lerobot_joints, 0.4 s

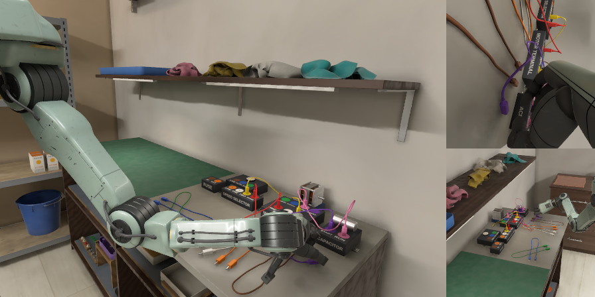R joints 61 37 68 59 -84 -136, 587 -520 35, 70 -41 -58, 50 87 0, 10, tips 22 35 129, 24 77 130, 8 52 89, -13 49 80. Torso joints 501. Base. Camera -25 -810 468, 65 72 -25, 75 -66 3
{"j1.pos": 61.4, "j2.pos": 36.9, "j3.pos": 68.3, "j4.pos": 58.9, "j5.pos": -83.7, "j6.pos": -135.9, "grip.pos": 9, "thumb_x.pos": 22.0, "thumb_y.pos": 35.4, "thumb_z.pos": 128.6, "index_x.pos": 23.5, "index_y.pos": 77.1, "index_z.pos": 130.5, "middle_x.pos": 7.9, "middle_y.pos": 52.2, "middle_z.pos": 89.5, "ring_x.pos": -13.3, "ring_y.pos": 48.5, "ring_z.pos": 79.7, "t1.pos": 500.7, "forward.pos": 0.0, "left.pos": 0.0, "turn_left.pos": 0.0}

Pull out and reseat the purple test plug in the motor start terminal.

{"j1.pos": 60.8, "j2.pos": 38.9, "j3.pos": 60.0, "j4.pos": 59.6, "j5.pos": -80.4, "j6.pos": -141.2, "grip.pos": 9, "thumb_x.pos": 21.9, "thumb_y.pos": 35.6, "thumb_z.pos": 128.5, "index_x.pos": 23.4, "index_y.pos": 77.3, "index_z.pos": 130.5, "middle_x.pos": 7.8, "middle_y.pos": 52.2, "middle_z.pos": 89.6, "ring_x.pos": -13.4, "ring_y.pos": 48.4, "ring_z.pos": 79.4, "t1.pos": 500.6, "forward.pos": 0.0, "left.pos": 0.0, "turn_left.pos": 0.0}
